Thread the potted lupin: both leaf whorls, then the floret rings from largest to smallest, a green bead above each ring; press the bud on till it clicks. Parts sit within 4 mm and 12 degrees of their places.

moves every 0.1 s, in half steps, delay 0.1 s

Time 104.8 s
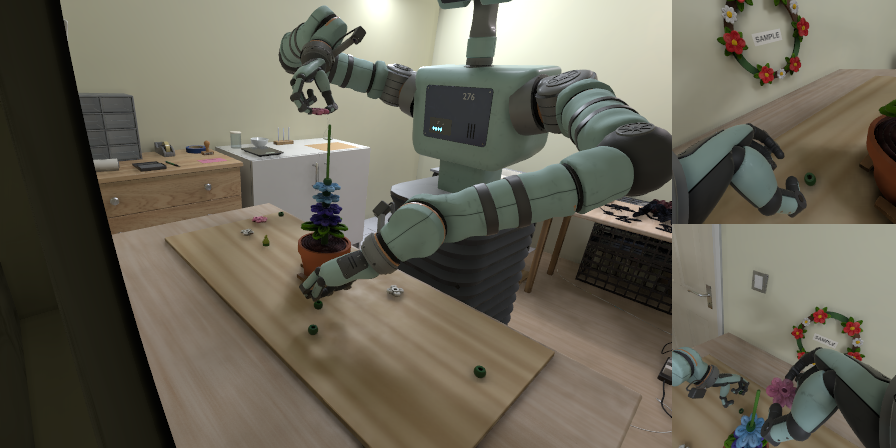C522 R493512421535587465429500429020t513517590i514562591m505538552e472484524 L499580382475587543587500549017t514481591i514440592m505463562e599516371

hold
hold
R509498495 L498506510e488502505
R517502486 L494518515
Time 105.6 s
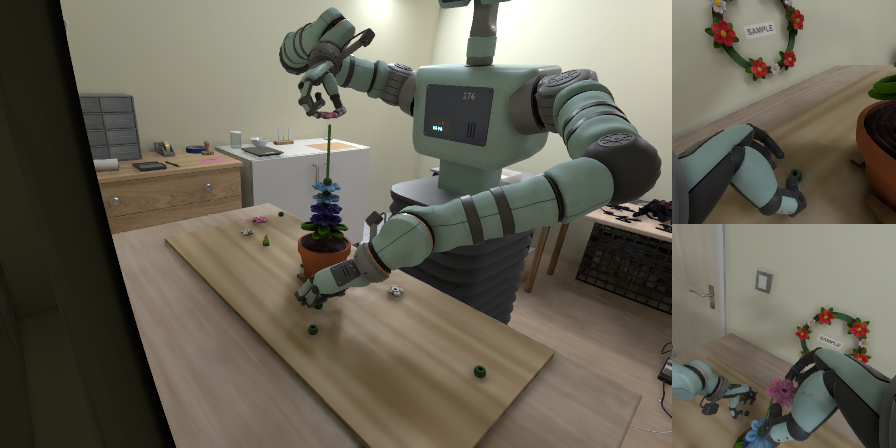C522 R498514416535587465429500429020t513517590i514562591m505538552e474483518 L496587386476587544587500549017t514481591i514440592m505463563e596520374

R507504499 L498516510
R504506502 L499512508
R501510502 L499506506
R500514503
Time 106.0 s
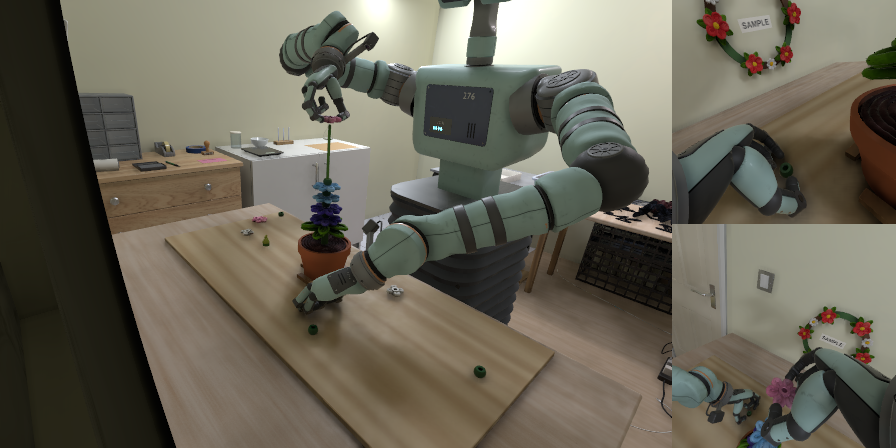C522 R498516415535587465429500429020t513517590i514562591m505538552e474484517 L496590387476587544587500549017t514481591i514440592m505463562e595523375

R503526503
R503538503 L503496503
R501554504
R501566504
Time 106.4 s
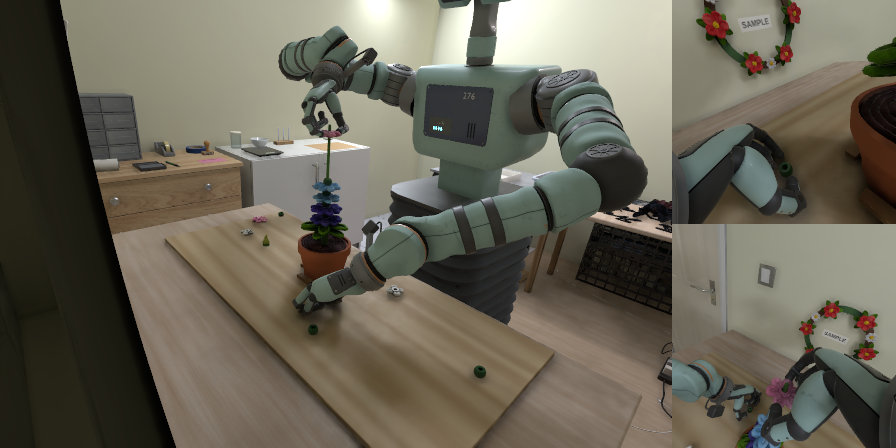C522 R499527416535587465429500429020t513517590i514562591m505538552e473489517 L496590387476587544587500549017t514481591i514440592m505463562e595523375

R501560502
R501546502
R501534504
R503522503
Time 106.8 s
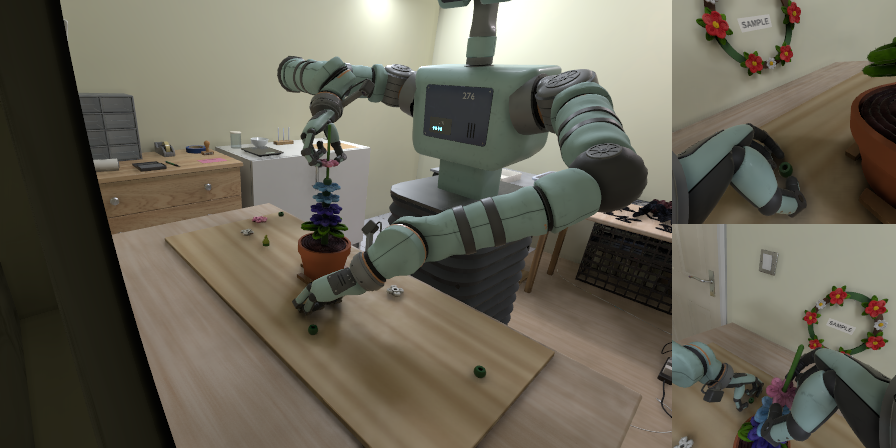C522 R499537416535587465429500429020t513517590i514562591m505538552e472496517 L496590387476587544587500549017t514481591i514440592m505463562e595523375

R501516502
R501512502
R501506502
hold
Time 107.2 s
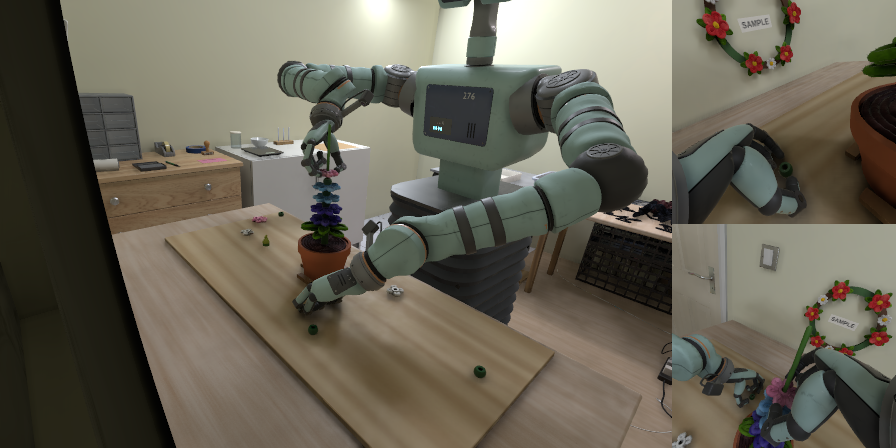C522 R499539415535587465429500429020t513517590i514562591m505538552e472498517 L496590387476587544587500549017t514481591i514440592m505463563e595523375

R501498504
hold
Rt501504499i501496500 Lt500498500i500503500
R501498502t500501500i500499500 Lt500492500i500506500
